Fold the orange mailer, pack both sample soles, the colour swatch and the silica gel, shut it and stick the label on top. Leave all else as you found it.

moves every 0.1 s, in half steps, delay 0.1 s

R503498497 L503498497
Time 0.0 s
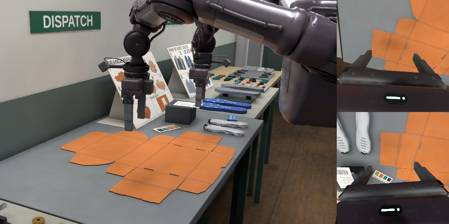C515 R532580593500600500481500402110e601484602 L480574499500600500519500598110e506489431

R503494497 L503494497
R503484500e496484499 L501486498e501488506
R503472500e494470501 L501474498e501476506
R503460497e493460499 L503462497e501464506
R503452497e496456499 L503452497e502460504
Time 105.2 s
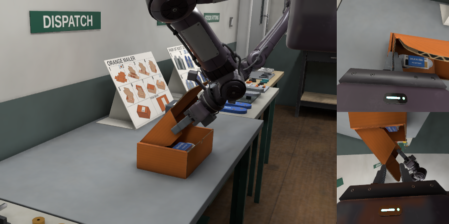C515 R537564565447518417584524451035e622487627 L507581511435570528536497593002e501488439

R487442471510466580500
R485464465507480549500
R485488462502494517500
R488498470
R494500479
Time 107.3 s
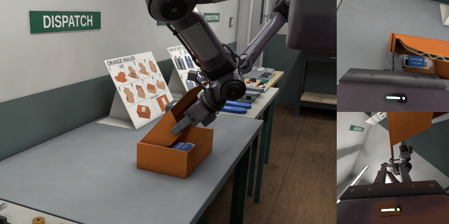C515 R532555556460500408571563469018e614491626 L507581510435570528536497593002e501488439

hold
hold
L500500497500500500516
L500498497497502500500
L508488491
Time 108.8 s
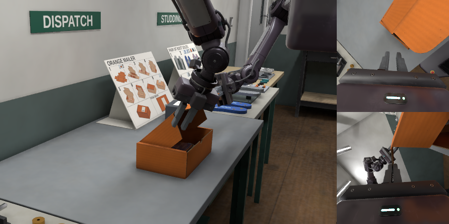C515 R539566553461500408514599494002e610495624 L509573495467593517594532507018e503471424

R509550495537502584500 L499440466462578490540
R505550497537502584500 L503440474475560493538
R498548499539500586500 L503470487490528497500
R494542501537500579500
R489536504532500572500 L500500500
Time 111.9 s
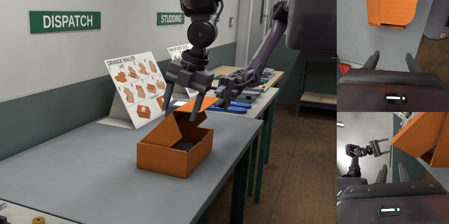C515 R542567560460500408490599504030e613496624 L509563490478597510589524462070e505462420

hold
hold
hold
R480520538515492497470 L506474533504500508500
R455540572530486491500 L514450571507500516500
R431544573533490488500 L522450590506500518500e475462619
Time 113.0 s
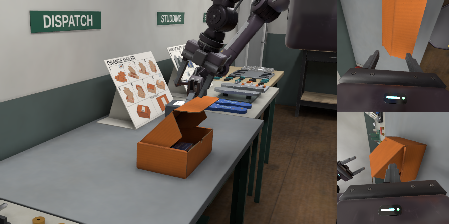C515 R513583579469542415505590543000e587491619 L519552522465593515585538463070e503451466

R422550475539498480500e415502452 L543498589e539484604
R444554439535492479500e414510438 L542502585e537504587
R462556417529488483500e420518430 L534520566e527522568
R474550412524488486500e431522429 L522536543
R494532438515492491500 L510534519
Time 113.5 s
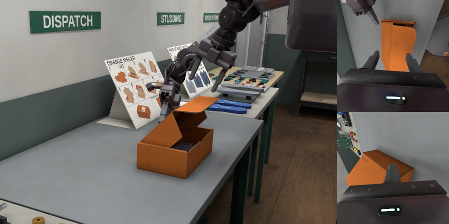C515 R495598567483571431515571569000e566494603 L529555544466593514585537463070e512453489

R510510469 L504530501
R516500490 L509542495
R514498496 L515560494e497552513
L508558496
L497548497500500500496
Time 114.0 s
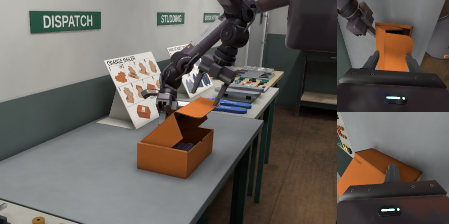C515 R497601561486574434515567573000e566493603 L531568545466593515585537463070e512463493

L493542499
L490540500500502500490
L489532501
L486522504502500501493
L483516505
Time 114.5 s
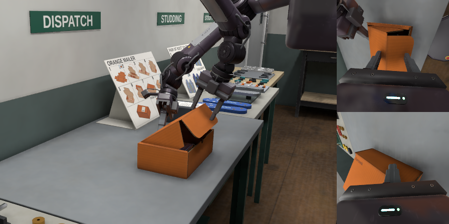C515 R496601561486574434515567573000e566493602 L529579546466593515585537463055e512469493

L485514503502500501494e492518494
L489510501e493516492
L492506501e496508499
L489502501e496504499
L489502501
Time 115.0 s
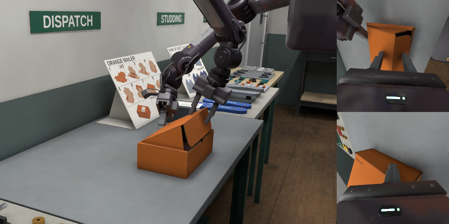C515 R496601561486574434515567573000e566494603 L527581547466593515585537463049e512471492

hold
hold
hold
L500508497504498511500e501522506
L501518496508498519500e507544508
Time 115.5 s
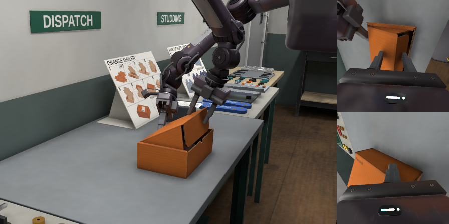C515 R496601561486574434515567573000e566494603 L526582547465592516585538463049e512474493

L504522495509500520500e510544510
L504518495507500516513e512536510
L511512493500500503500e503522500
L516508490494500488521e492504488
L521512486489500476500
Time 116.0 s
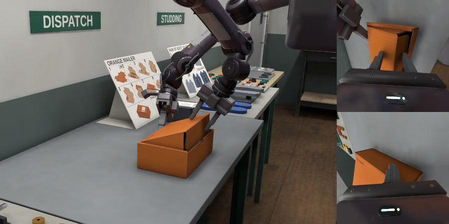C515 R497601561486574434515567573000e566494603 L528587546457588519581547465050e513481493

L521516486487500469500
L516518490485500467500
L512520494485500467500
L508518496488500470500
L505516497490500477500
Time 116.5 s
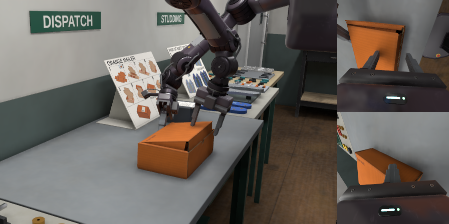C515 R497601560487574434515567573000e566494603 L532592544484598507590518461070e509483487

L504514495494500485500
L503512497496500492500
L503508497
hold
hold
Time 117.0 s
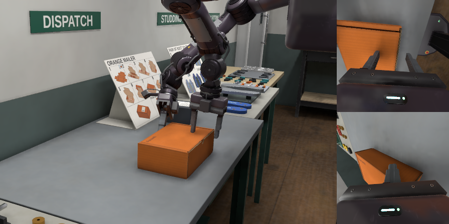C515 R497601561487574434515567573000e566493603 L533595544494600503591507460070e509485487

R497486510 L497462495500500500460
R494470526499504502530 L486430489500500500460e481452479
R504452542485528509500 L454442471500500497460
R517438555471554517500 L431472455498500496500
R526432570468566520500 L419486447498500496460
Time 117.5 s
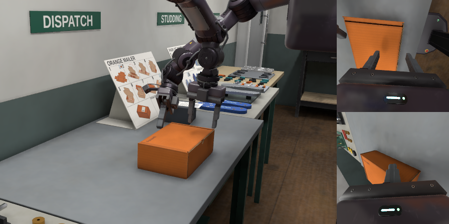C515 R497593568473568432522573564002e579491615 L525584540495600502591506460057e504477478

R535436577472566519500 L418490446498500496460
R550454584478558511500 L416490445498500496465e483478442
R563474587483550505500 L415490443e486480447
R570490585489548501500 L413492445498498496500e492486452
R577500586491550498500 L421492448e493486461
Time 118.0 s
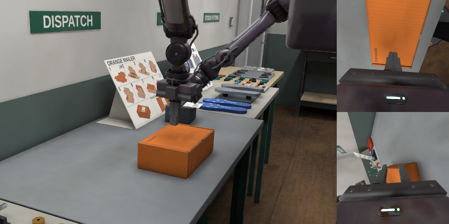C515 R509581591431550447540587530030e615490626 L502582525498600501592502460000e499472461

R579502587494550498500 L453494469
R580502588498550496500 L488496490500500500500
R582502590499552494500
R582502590499552494500
R582502590502550494500
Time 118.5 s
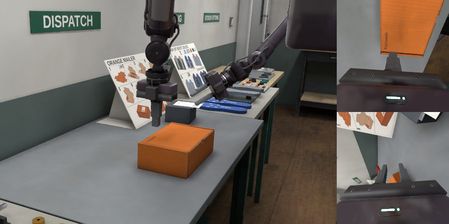C515 R531582617416552483552585504030e636483625 L494581520500600500592500460000e499470458

R581502591505550494500
R581500591506550492500
R577500583506546492500
R548500549505528494500
R516500515
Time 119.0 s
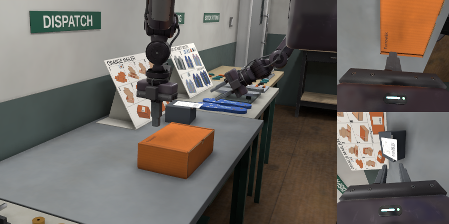C515 R553583641421557523555582483030e645477623 L494581520500600500592500460000e499470458

hold
L500500497
hold
hold
hold
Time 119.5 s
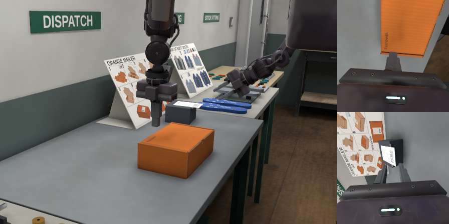C515 R553583642422558524555582483030e645477623 L494581520500600500592500460000e499470458

hold
R501498496
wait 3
R482518503506500521496
R461538510513500539500e419596511
R454546509514500543500e403620499
R452538508514500543500
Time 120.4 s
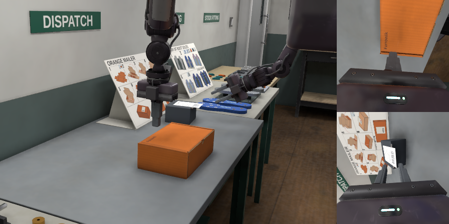C515 R548588644413541527539591488026e632493624 L494581520500600500592500460000e499470458

R458530502510500532500
R462518503506500518500
R467508506504500508500
R471506507502500504474
R481502505
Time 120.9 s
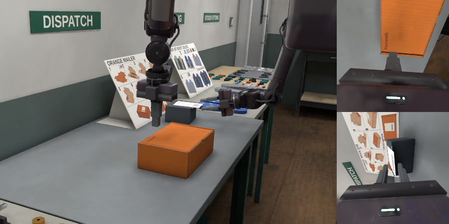C515 R536595646406521528520598494026e621510618 L494581520500600500592500460000e499470458

hold
hold
hold
hold
hold
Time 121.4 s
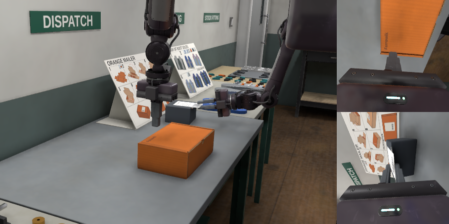C515 R535595646406520529519598494001e620511618 L494581520500600500592500460000e499470458

hold
hold
hold
R507500495500500497500
R512496494
R520490491
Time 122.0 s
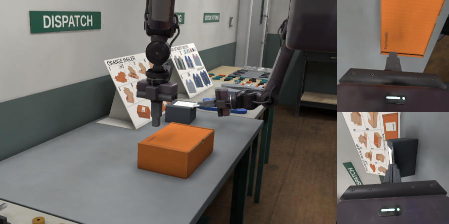C515 R535595646406520529519598494000e621510618 L494581520500600500592500460000e499470458

R527482489
R534470487
R541460484
R553450479500502500500
R562442471
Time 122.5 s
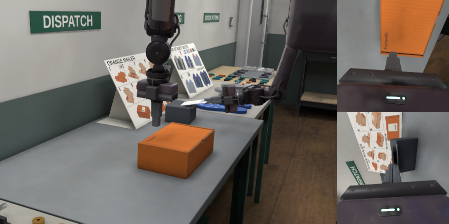C515 R544588644407521529520598494000e629500622 L494581520500600500592500460000e499470458

R552446452498502499500
R533456431498504499500
R503472417e502494501
R479488411500502500500e487518497
R468498409500502500500e482534493
